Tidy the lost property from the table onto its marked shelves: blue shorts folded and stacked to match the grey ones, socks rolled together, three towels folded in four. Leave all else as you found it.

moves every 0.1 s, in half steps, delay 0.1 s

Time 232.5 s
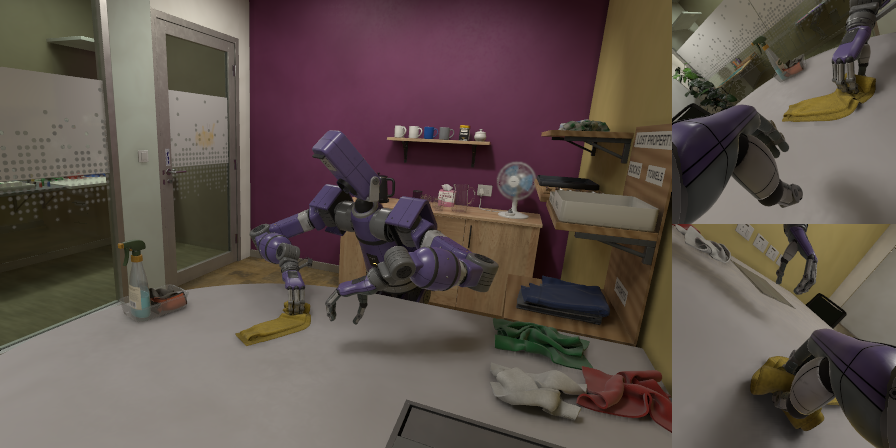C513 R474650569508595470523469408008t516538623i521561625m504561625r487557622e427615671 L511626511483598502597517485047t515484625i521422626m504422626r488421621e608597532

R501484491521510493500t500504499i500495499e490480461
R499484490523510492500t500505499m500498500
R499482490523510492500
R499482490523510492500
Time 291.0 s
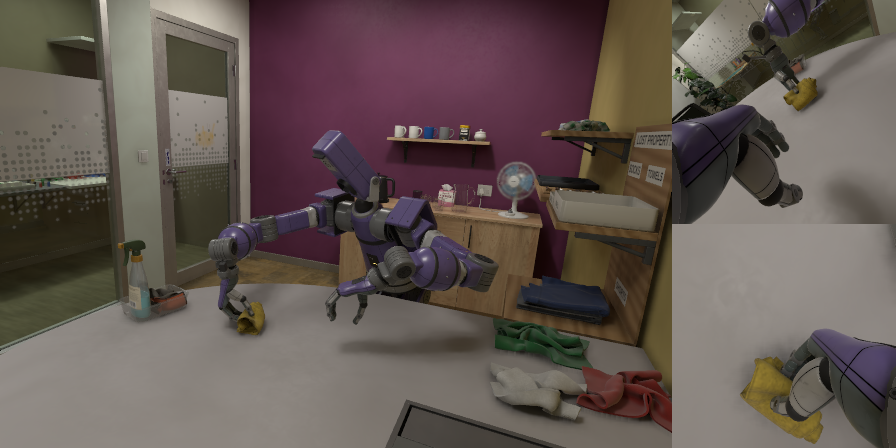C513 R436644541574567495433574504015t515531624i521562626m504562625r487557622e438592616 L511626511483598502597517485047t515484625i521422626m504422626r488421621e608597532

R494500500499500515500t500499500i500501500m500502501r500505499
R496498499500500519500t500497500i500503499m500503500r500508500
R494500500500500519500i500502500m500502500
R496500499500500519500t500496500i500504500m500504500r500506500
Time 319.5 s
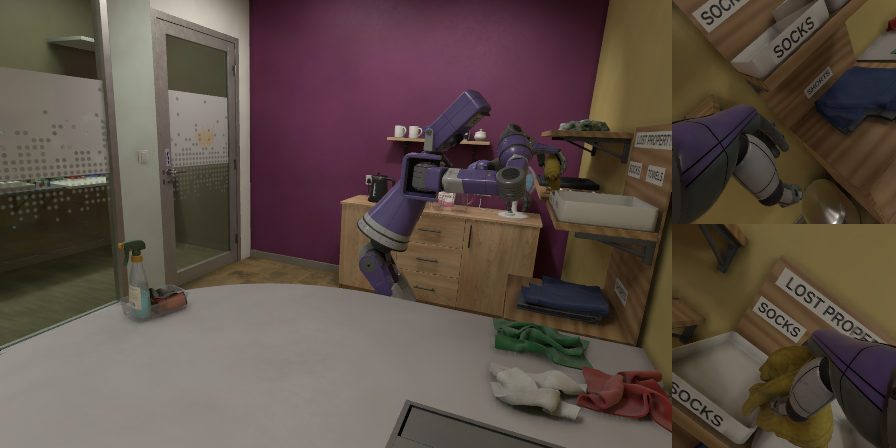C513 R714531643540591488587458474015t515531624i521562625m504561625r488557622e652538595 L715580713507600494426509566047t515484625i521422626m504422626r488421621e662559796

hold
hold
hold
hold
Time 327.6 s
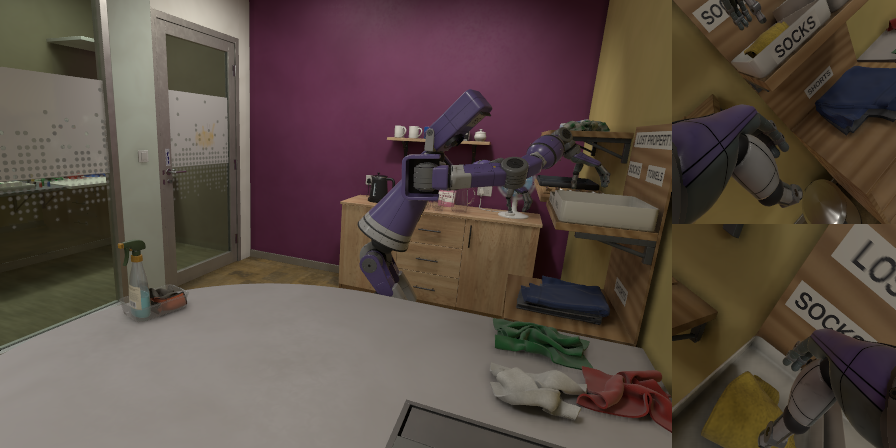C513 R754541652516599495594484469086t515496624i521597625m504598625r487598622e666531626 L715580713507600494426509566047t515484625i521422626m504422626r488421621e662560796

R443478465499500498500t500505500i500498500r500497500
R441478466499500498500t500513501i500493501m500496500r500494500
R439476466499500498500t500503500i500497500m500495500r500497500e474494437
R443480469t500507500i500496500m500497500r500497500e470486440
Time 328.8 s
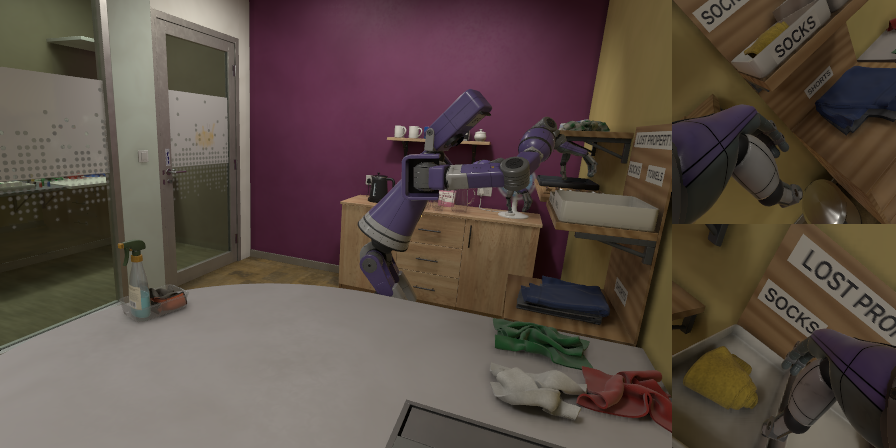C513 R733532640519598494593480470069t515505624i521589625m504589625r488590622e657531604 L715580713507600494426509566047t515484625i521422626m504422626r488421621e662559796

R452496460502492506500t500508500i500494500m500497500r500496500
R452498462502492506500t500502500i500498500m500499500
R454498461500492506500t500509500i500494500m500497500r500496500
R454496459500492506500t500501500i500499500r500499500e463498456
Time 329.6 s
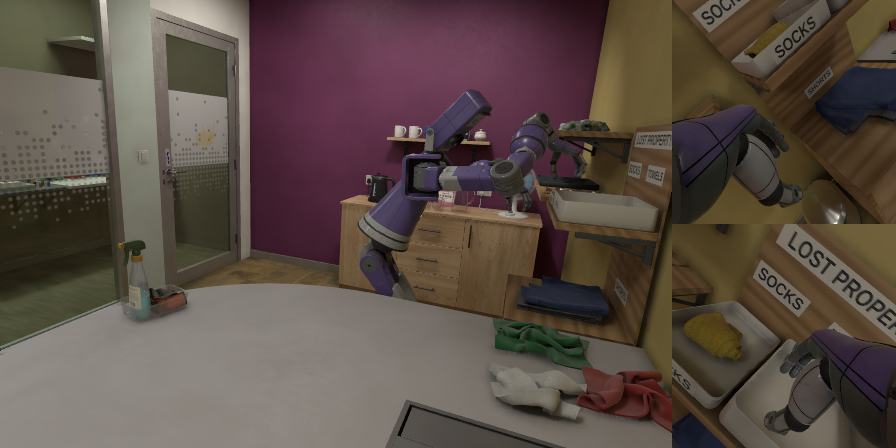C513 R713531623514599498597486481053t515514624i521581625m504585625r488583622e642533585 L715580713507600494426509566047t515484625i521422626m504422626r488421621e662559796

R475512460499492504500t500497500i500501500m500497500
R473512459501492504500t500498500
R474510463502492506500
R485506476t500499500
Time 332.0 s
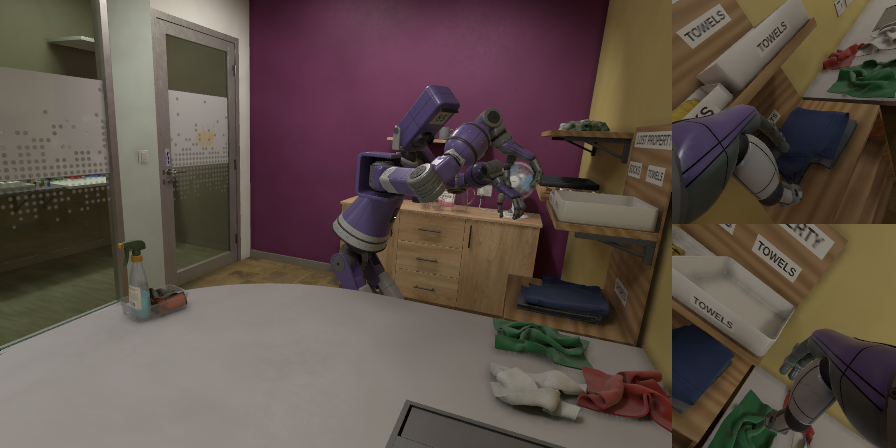C513 R646535569508600497592491461052t515513624i521580625m504581625r488581622e567536556 L685580664505600492448509585047t515484625i521422626m504422626r488421621e658559758

B514473424
B514472423
B514474427
B514475431
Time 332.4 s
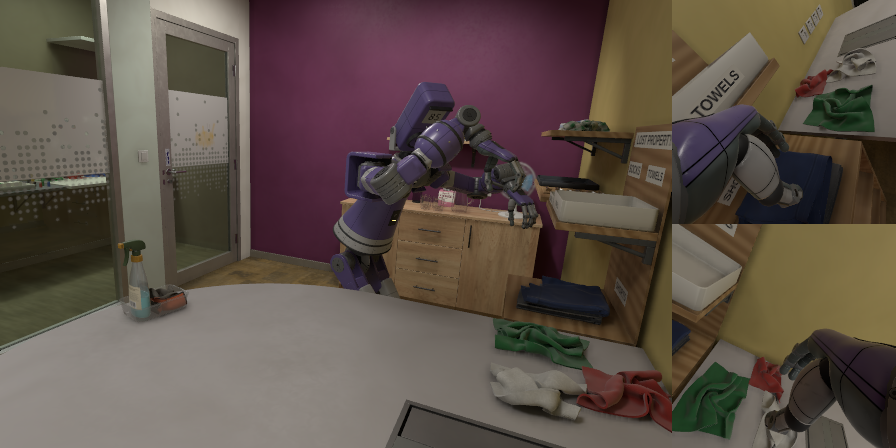C513 R618535539507600495581491441052t515513624i521580625m504581625r488581622e537536545 L677580622503600492468509594047t515484625i521422626m504422626r488421621e671559720

B512478438
B510481447
B508485458
B506490470
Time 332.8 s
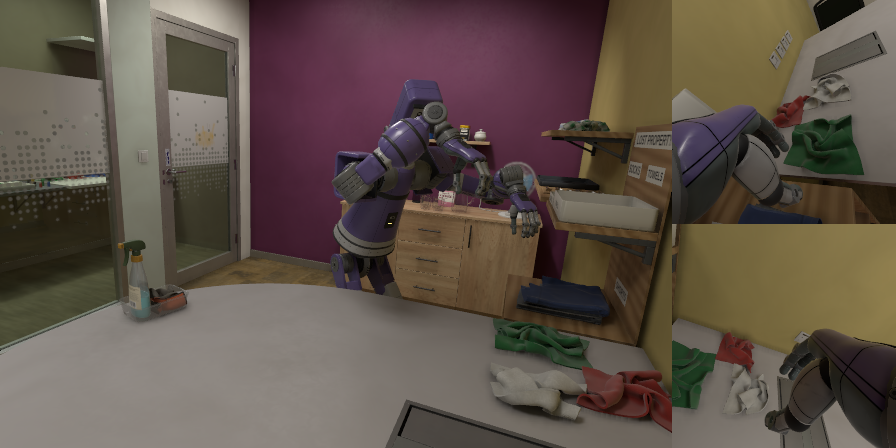C513 R588535519506600494568491427052t515513624i521580625m504581625r488581622e511537540 L662580590501600491487509599047t515484625i521422626m504422626r488421621e675559687

B504495483
hold
hold
hold
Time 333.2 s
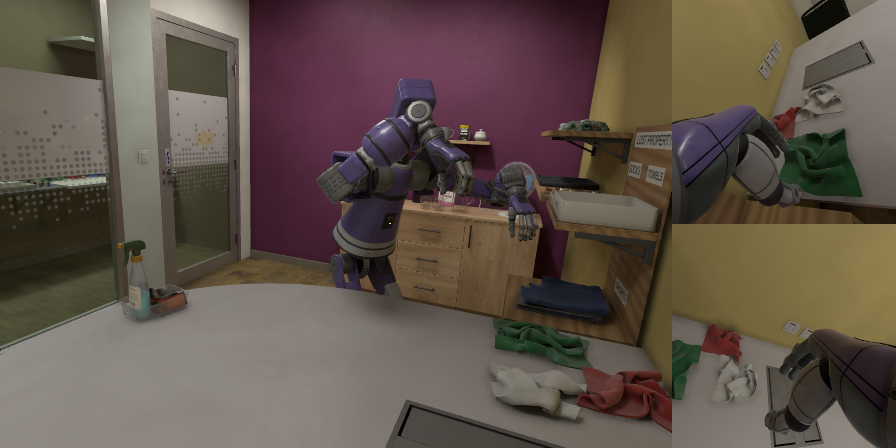C513 R579535514506600494564491423052t515513624i521580625m504581625r488581622e502537539 L656580580501600491493509599047t515484625i521422626m504422626r488421621e676559676

hold
hold
hold
hold
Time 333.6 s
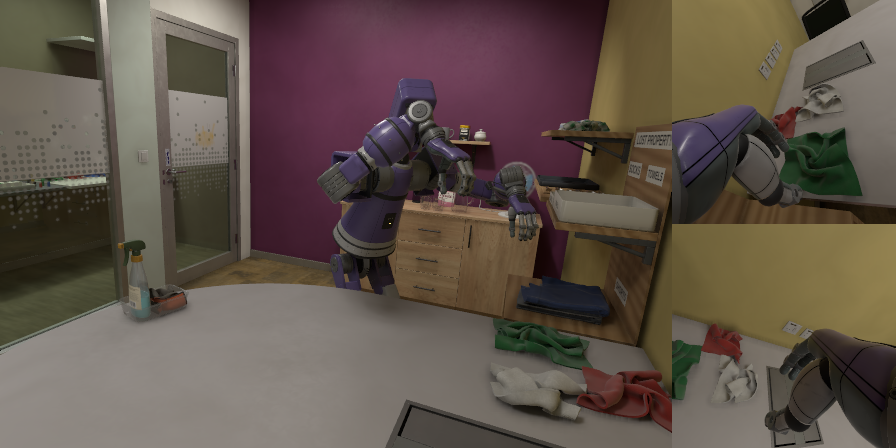C513 R579535515506600494564491423052t515513624i521580625m504581625r488581622e503536540 L657580581501600491492509599047t515484625i521422626m504422626r488421621e676559677

hold
R500508500e506512498 L500508500e499510498
R501522497e513532493 L500522500e501524497
R501536497503500501500e516548490 L500534500503500501500e502538495
R502542499e518558490 L500540500e502548495
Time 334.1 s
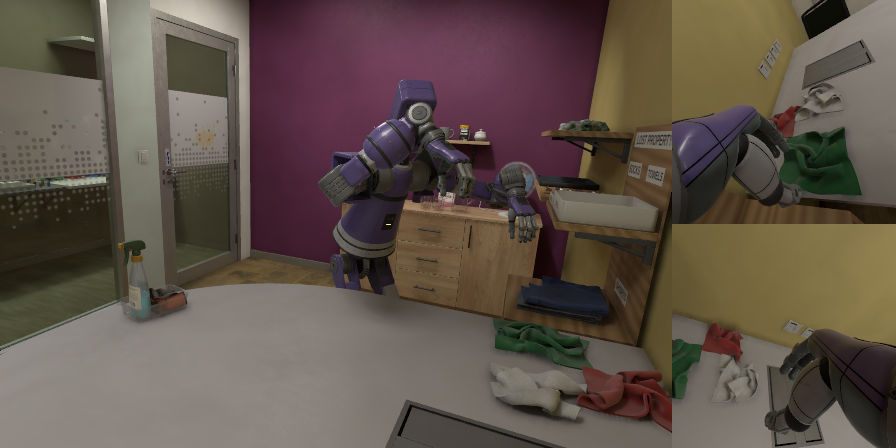C513 R579537514506600494564492423052t515513624i521580625m504581625r488581622e504540539 L657582581501600491493509599047t515484625i521422626m504422626r488421621e676562677

R500550500e514562491 L500548500e501550497
R500554500e510564492 L500552500e501550502
R500540500e510550492 L500542500e502542499
R500540500e510548492 L500542500e502544499
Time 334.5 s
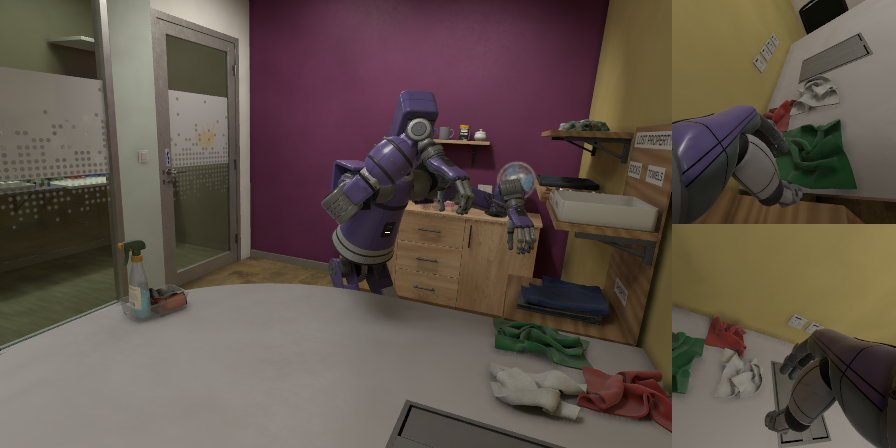C513 R579548514505600495564493423052t515513624i521580625m504581625r488581622e506553537 L657592581500600492492508599047t515484625i521422626m504422626r488421621e676572676

R500540500e508548493 L500540500e502542499
R500540500e509548495 L500540500e502542499
R500532500e509540495 L500532500e502538499
R500536500e507542495 L500536500e502538499
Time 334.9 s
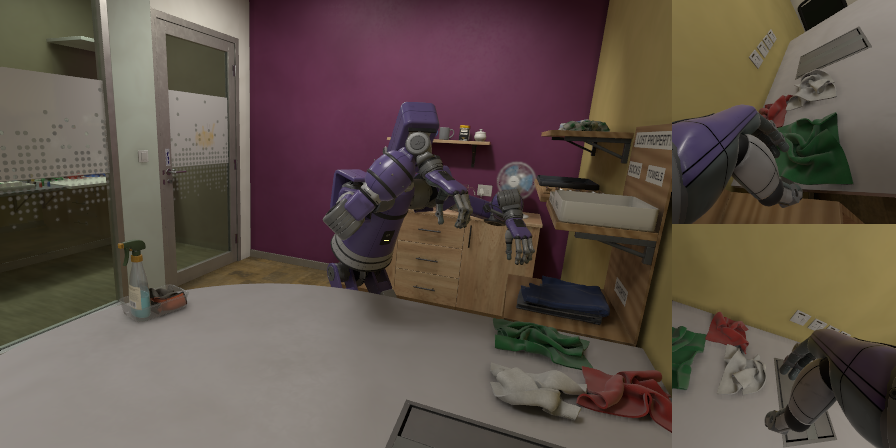C513 R579557514505600495564492423052t515513624i521580625m504581625r488581622e508563536 L657601581501600492492508599047t515484625i521422626m504422626r488421621e676581676

R501536502e507542495 L500536500e502536499
R501538502e507544495 L500538500e503536501
R500536500e507542495 L500536500e503536501
R500536500e507542495 L499536498e502538499
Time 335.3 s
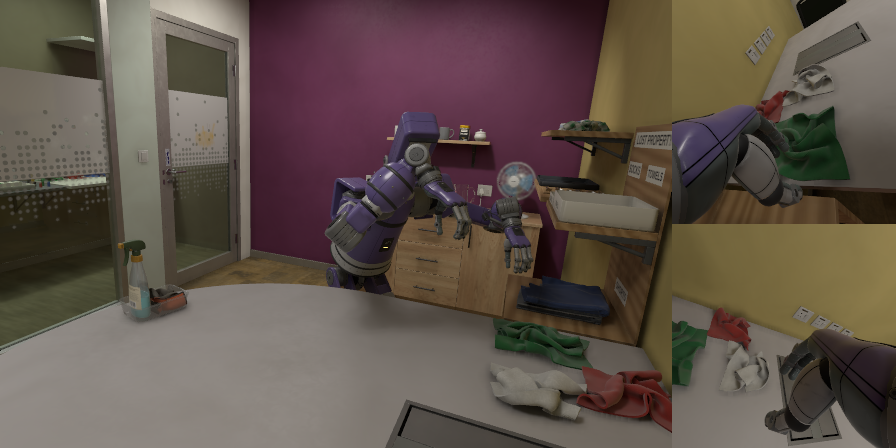C513 R579564514505600495564492423052t515513624i521580625m504581625r488581622e510572534 L657609581500600492492508599047t515484625i521422626m504422626r488421621e677589676

R500534500e507542495 L499536498e503536501
R500536500498500501500e507542495 L500536500e501534502
R500532500e507538495 L500530500497500499500e501532504
R500528500e509536495 L500528500e503532501
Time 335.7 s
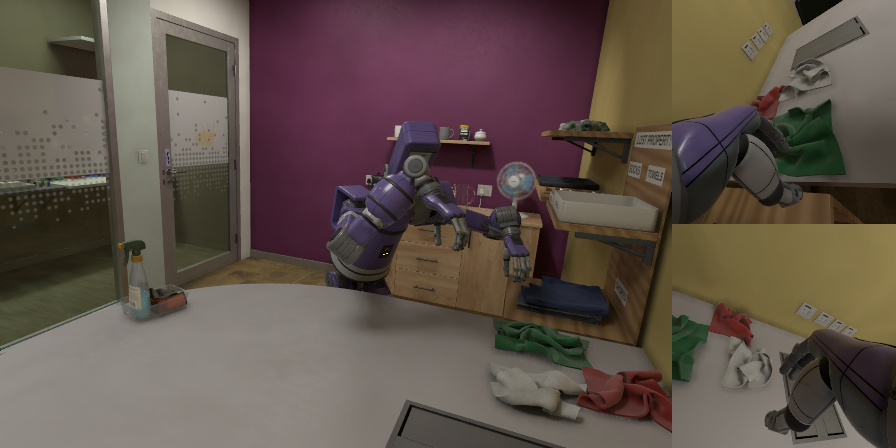C513 R579572514505600494564492423052t515513624i521580625m504581625r488581622e511581533 L657617581500600492492508599047t515484625i521422626m504422626r488421621e677597676

R498520501e514532493 L500522500e505532496
R499508503499500498500e511520496 Le504518494
hold
hold
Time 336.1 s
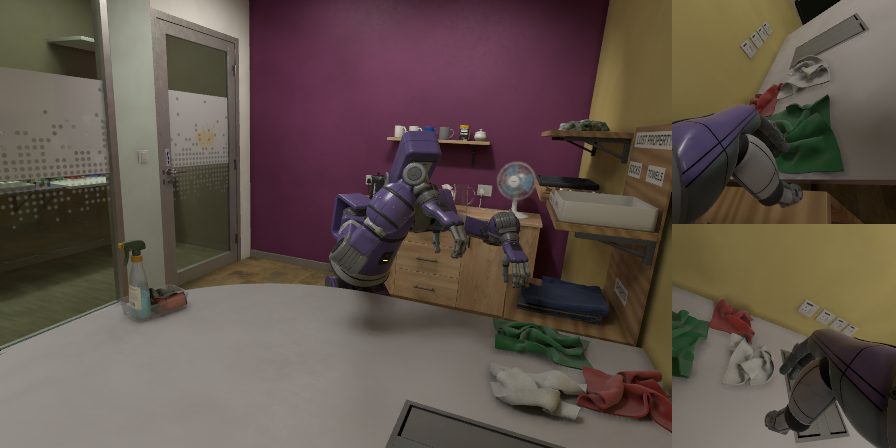C513 R579576514506600494564492423052t515513624i521580625m504581625r488581622e513588532 L657621581501600491492509599047t515484625i521422626m504422626r488421621e678603675

hold
hold
R522528503498510501500e498502501 L505502507502504499500
R544554506497518499500e492502501 L508502512502508499500
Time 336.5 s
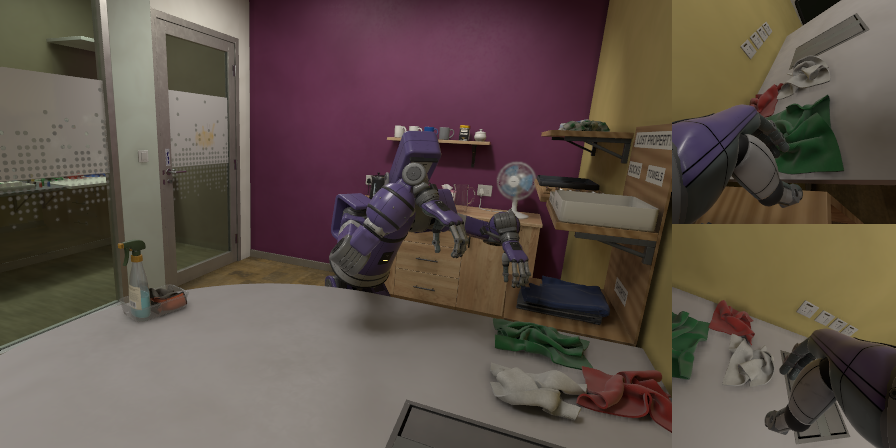C513 R579577515506600493563491423052t515513624i521580625m504581625r488581622e513588532 L657621581501600491493509599047t515484625i521422626m504422626r488421621e678602675

R554566509495522498500e500500500 L509502514503510501500
R552566509495522498500e508498499 L509502514503508501500
R554566509497522497500e516494498 L508502512503508501500
R554566509497522497500e527502499 L509502514502510499500
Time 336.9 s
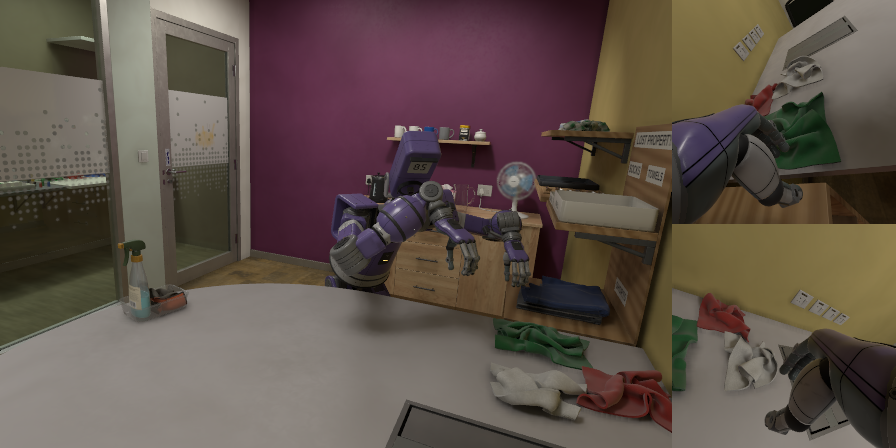C513 R591590516505599489550488414052t515513624i521580625m504580625r488581622e514588532 L659621584500600493499507600047t515484625i521422626m504422626r488421621e677599680

R554568509495522498500e542518500 L509502514502510499500
R552566509495522498500e552526503 L509500514503508501500
R554568509495522498500 L509500514503508501500
R554566509495522498500 L509502514502510499500
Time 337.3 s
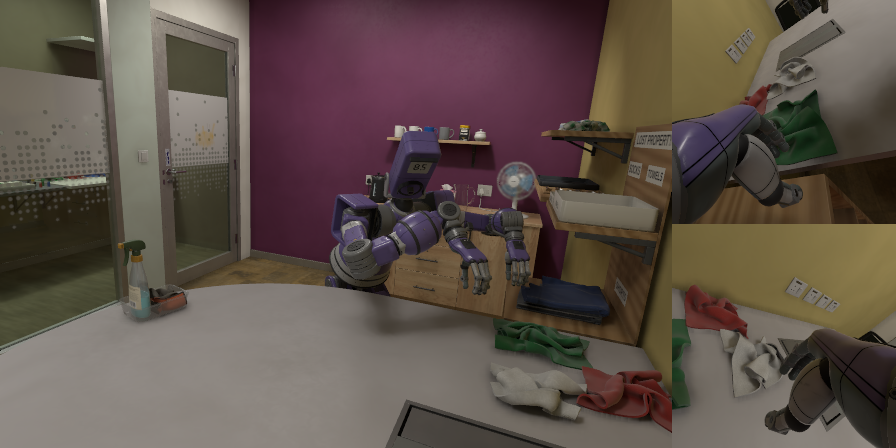C513 R602605518505599485534485407052t515513624i521580625m504580625r488581622e522590532 L660621587500600494506506600047t515484625i521422626m504422626r488421621e677594684

R549558512496520499500 L509502514502508499500
R546548516496520499500 L509500514503506501500
R542544517496520499500 L507500514503506501500e496454518
R542544517496520499500 L507500513502508499500e495436517
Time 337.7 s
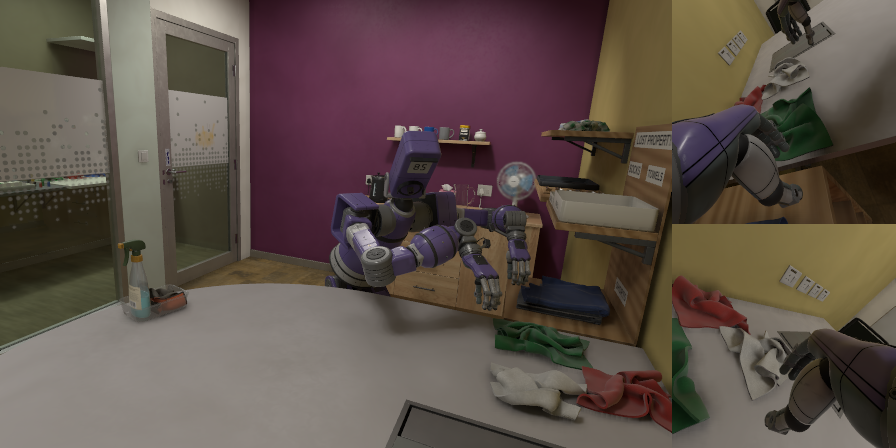C513 R613616520503598482519481404052t515513624i521580625m504580625r488581622e535596534 L662621590499600496512504599047t515484625i521422626m504422626r488421621e676588688

R542546517494520500500 L505500513504508499500e493430517
R545544518493520498500 L507498514502506499500e489430512
R545548518496520499500e557502522 L509500514503506501500e489448510
R545544518496520499500e558484520 L509500514503506501500e493464509
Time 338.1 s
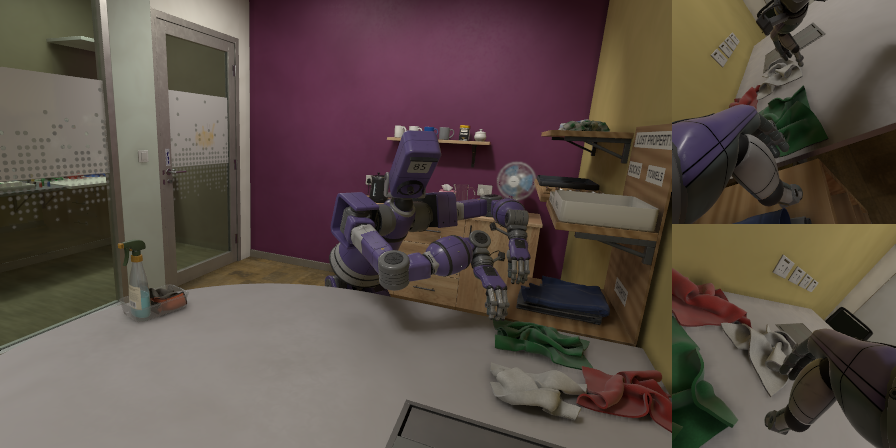C513 R622626524500597478505478403052t515513624i521580625m504580625r488581622e547600539 L664621593500600498517502598047t515484625i521422626m504422626r488421621e675574691

R541542515496520499500e557486524 L507502514502506499500e492476507
R538540516496520499500e554502532 L507500514502506499500e492480507
R523524511496512499500e533506522
L501500504
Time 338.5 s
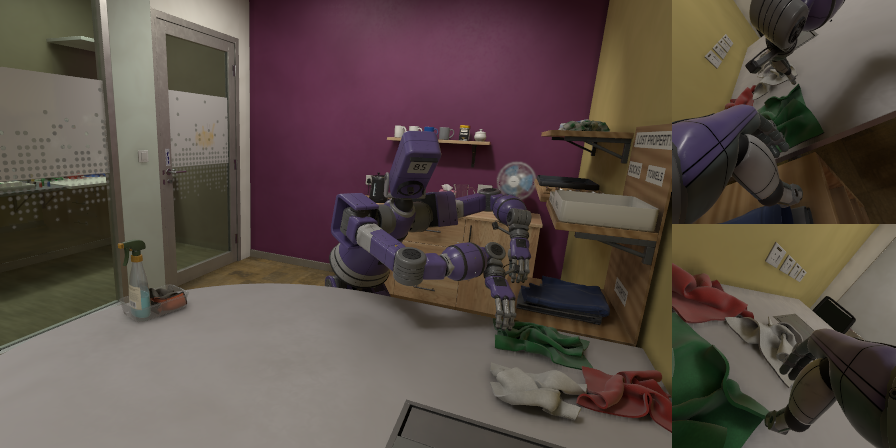C513 R630635527497597475490475404052t515513624i521580625m504580625r488581622e560599544 L665621596500600500522500598047t515484625i521422626m504422626r488421621e673568693

R499502498
hold
R500504500
R502516499
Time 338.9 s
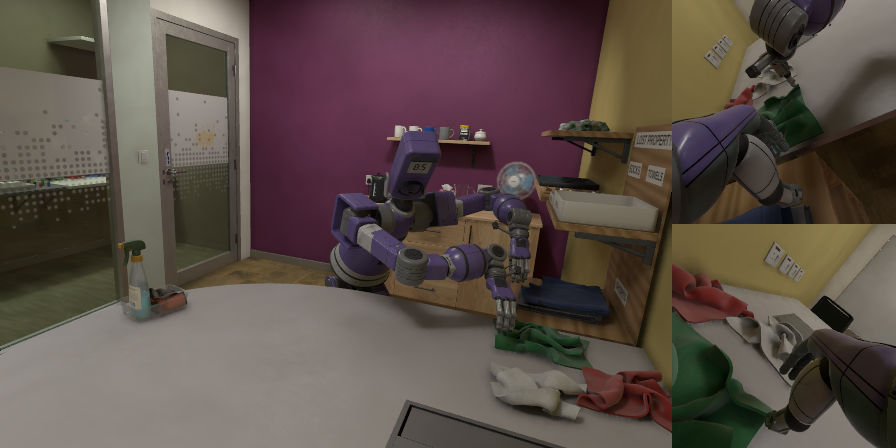C513 R631635527497597474490474404052t515513624i521580625m504580625r488581622e561599545 L665621596500600500522500598047t515484625i521422626m504422626r488421621e673567693

R502528499
R502534499
R502536499
R502538499
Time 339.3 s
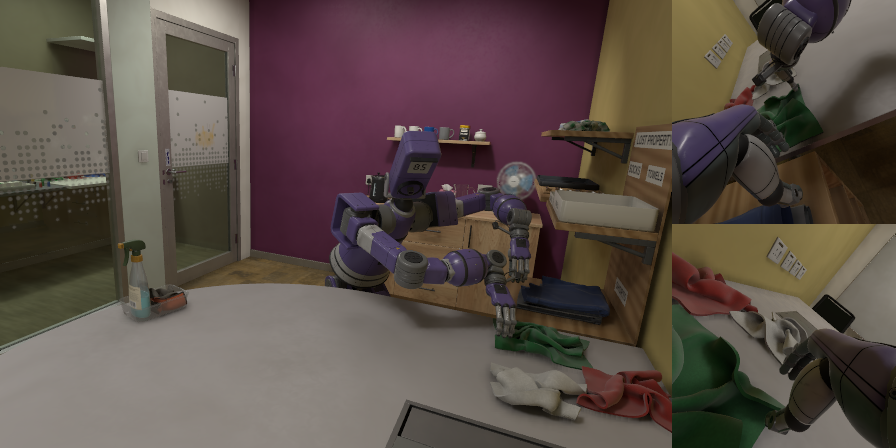C513 R631641527497597474490474404052t515513624i521580625m504580625r488581622e561602546 L665621596500600500522500598047t515484625i521422626m504422626r488421621e673567693

R502536499t500502500i500498500m500498500r500497500
R502522499t500505500
R502508499497500499500t500502500
R499502498t500504500i500498500m500499500r500494500
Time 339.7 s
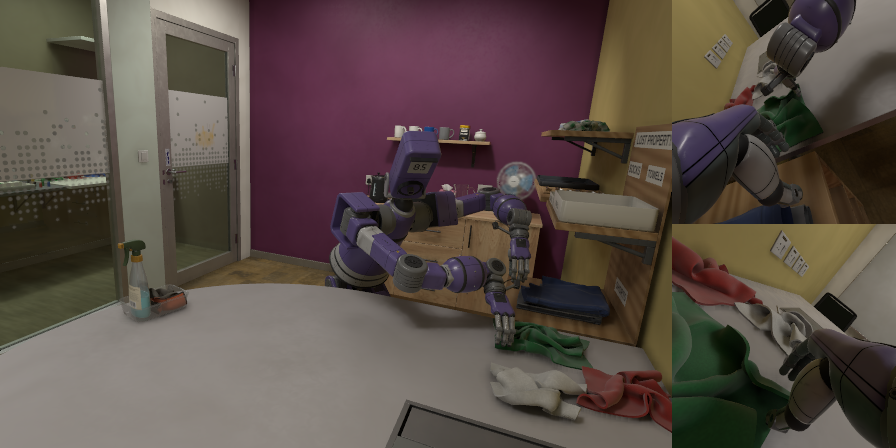C513 R631647526497596474490474404047t515516624i521578625m504579625r488579622e561605548 L665621596500600500522500598047t515484625i521422626m504422626r488421621e673567693

R499502498498500501500t501512498i500492499m500496499r500494500
R499502498498500501500t500503500i500496500m500495500r500497500
R500502500496500499500t500508499i500496500r500497500
R499502498t499498501i500500501m500499501
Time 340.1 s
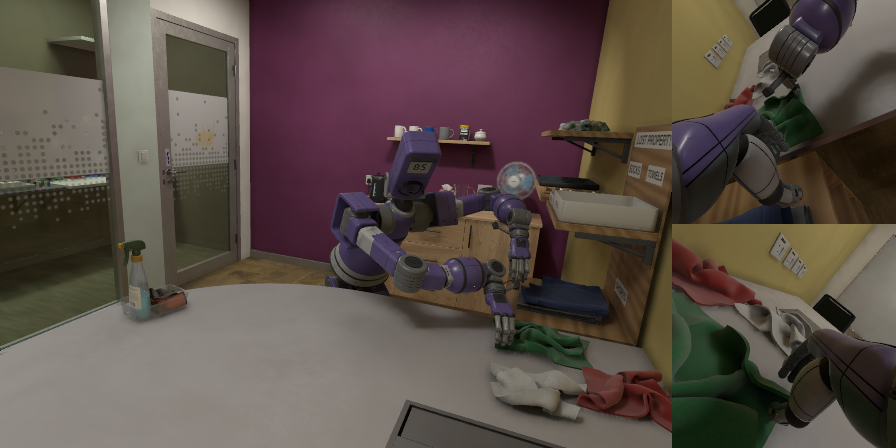C513 R631647526497596472490472405036t515523624i521573625m504575625r488574622e561606548 L665621596500600500522500598047t515484625i521422626m504422626r488421621e673567693

R499502498498500501500t500501500i500496500m500495500r500496500
R499504498498500501500t500506499i500496499m500497499r500495500
R502502499498500501500t500501500i500498500m500498500r500497500
R502502499498500501500t500499500r500497500
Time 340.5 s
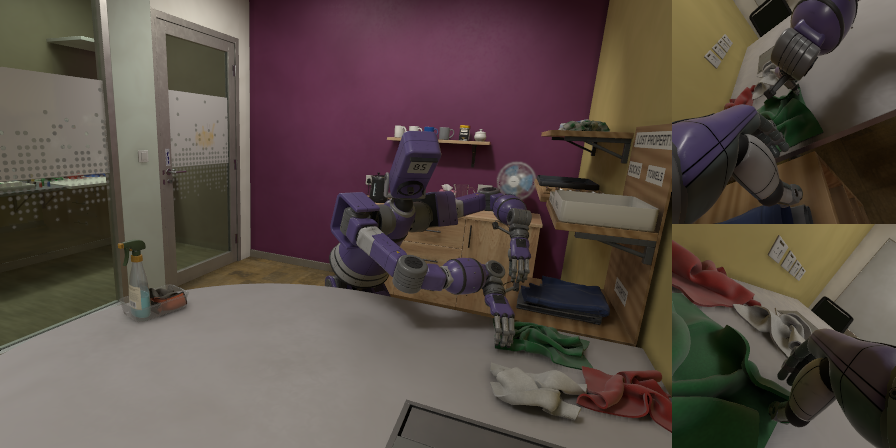C513 R631648525496595470490470405028t515526624i521569625m504571625r488569622e561606548 L665621596500600500522500598047t515484625i521422626m504422626r488421621e673567693

R499502498496500501500t501507499i500496500m500497500r500497500
Rt500500501i500499500m500498500
R499502498497500499500t500502501i500496500m500495500r500497500
R499502498497500499500t499501501i500496500m500495500
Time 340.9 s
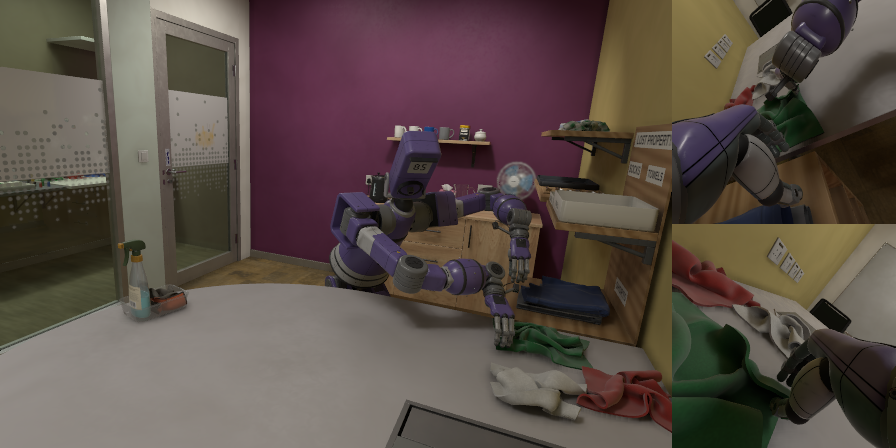C513 R631648525496595468490468406024t515529624i521568625m504569625r488566622e562606548 L665621596500600500522500598047t515484625i521422626m504422626r488421621e673567693

R499504498496500501500t500504500m500495500r500496500
Rt500504500i500496500m500495500
R499504498498500501500t501507498i500497499m500498499r500496500
R499504498497500499500t502521492i500488496m500494497r500496500
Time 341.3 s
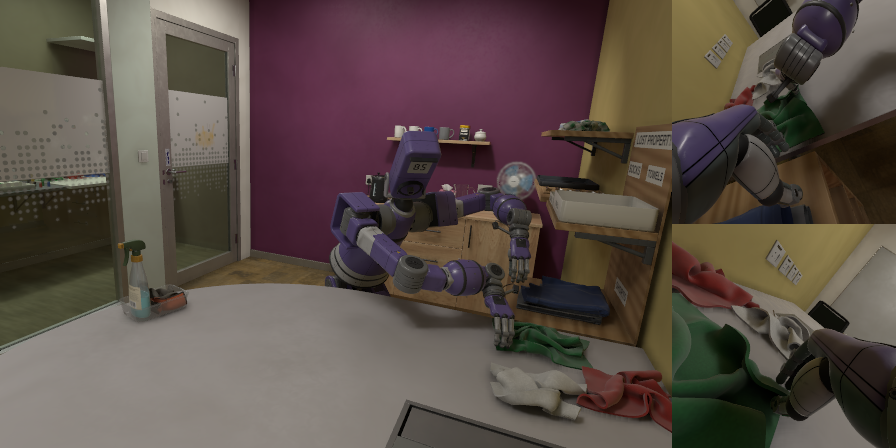C513 R631649525496594466490466406015t515532624i521563625m505563625r488562622e562606548 L665621596500600500522500598047t515484625i521422626m504422626r488421621e673567693

R501502497496500499500t504533484i499481493m500490496e502494499
R501502497t504530484i499482493m500490496
R499502498498500501500
R499502498498500501500t504527485i499482492m500493497r500498500
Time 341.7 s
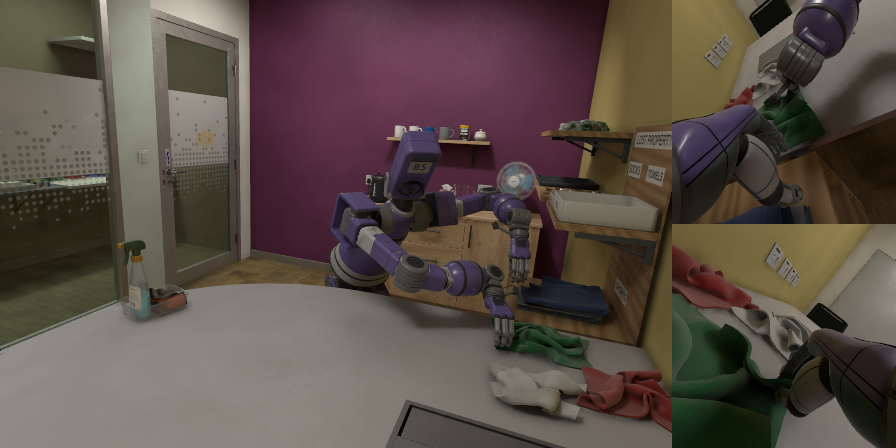C513 R631649524496593464490464407000t516544621i521558624m504557623r488558622e562606548 L665621596500600500522500598047t515484625i521422626m504422626r488421621e673567693

Rm500492497r500497500
R500500500498500501500i500481492
Rt505527485i502480492m501492497
Rm501492497r500499500
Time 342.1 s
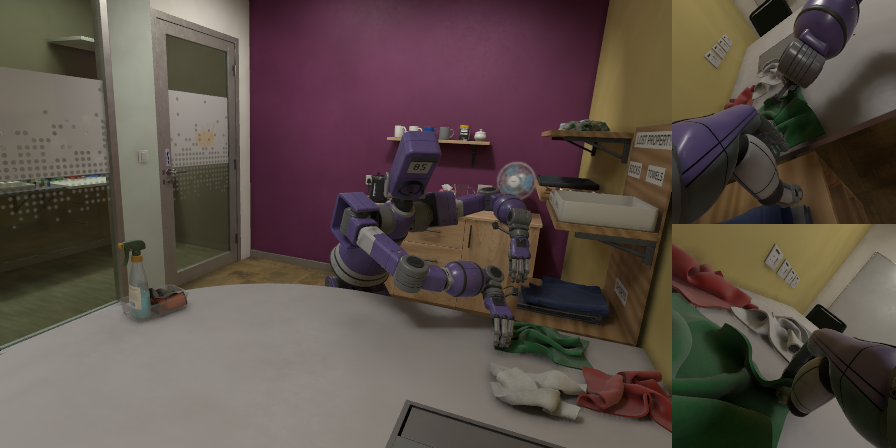C513 R631649524495593463490463408000t514544621i517558624m504556623r488556622e562606548 L665621596500600500522500598047t515484625i521422626m504422626r488421621e673567693

Ri503479492m501491497r500499500
R495490498504500499500t506529484r500498500
R489480498508500499500i504479491
R486474496512500498500t506530483i503479491m500490496
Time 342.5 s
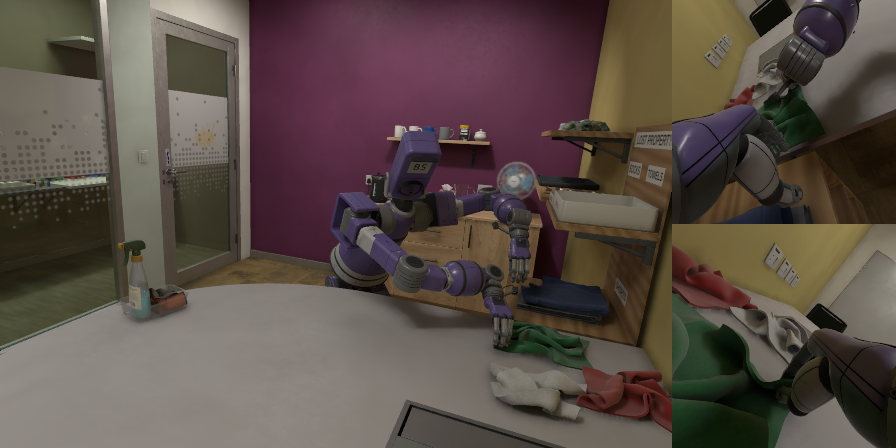C513 R630648524496593465490464407000t514544621i517557624m504556624r488554622e562606548 L665621596500600500522500598047t515484625i521422626m504422626r488421621e673567693

R486474496512500498500r500499499
R487474498511500500500i503478490
R487476498511500500500t505531482m501490495r500499500
R491486499i499477490r500499500
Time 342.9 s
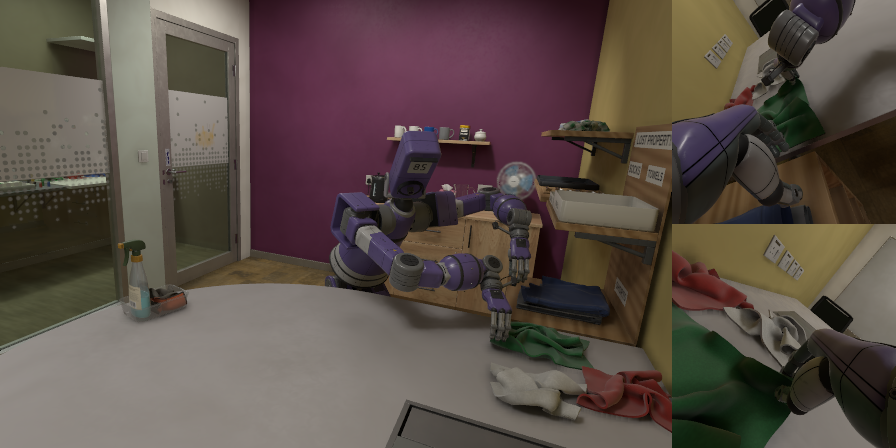C513 R627643524497596473490472404000t517545622i522557625m503555624r488553621e558604545 L665621596500600500522500598047t515484625i521422626m504422626r488421621e673567693

Rt503531482
Rm501490495r500499500
Rr500499500
Ri498476489r500499500
Rt504532481m501490495r500499500
hold
R503500501t504532481
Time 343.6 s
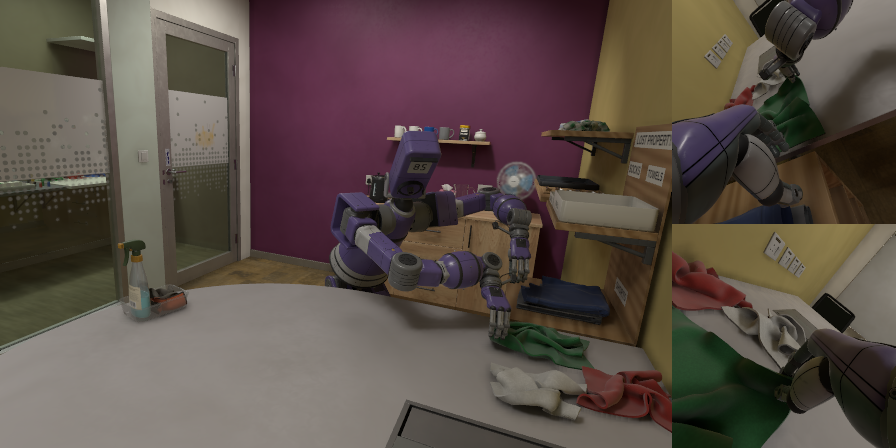C513 R626642524497597474490474404000t516545622i520557625m504554624r488551621e557603544 L665621596500600500522500598047t515484625i521422626m504422626r488421621e673567693

hold
R500500500
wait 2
R481488513504498499500 L499494492502496499500
R463474526506496500500e467484478 L501488485502492499500
